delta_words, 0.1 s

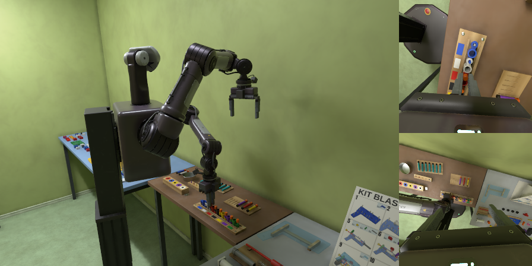R 186 254 1238, 0 100 0, 82 0 -58, 110. L 20 689 1253, 0 100 -1, 70 0 71, 12. Base. Camera 741, -1 26 97, 100 5 0

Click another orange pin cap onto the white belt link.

R right 0 L down 7 close 12
